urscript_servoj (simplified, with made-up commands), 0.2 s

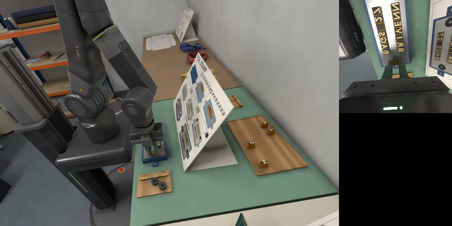R joints 22 29 128 0 23 -108, 278 -160 48, 0 0 -100, 100 -7 0, 16. Torso joints 444. Base. Camera 370 -568 541, -1 78 -62, 98 -10 -14
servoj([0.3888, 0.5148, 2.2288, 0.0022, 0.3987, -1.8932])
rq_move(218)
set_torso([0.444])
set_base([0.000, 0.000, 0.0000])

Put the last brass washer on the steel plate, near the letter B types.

servoj([0.3881, 0.5210, 2.2304, 0.0022, 0.3911, -1.8921])
rq_move(231)
set_base([0.000, 0.000, -0.0004])
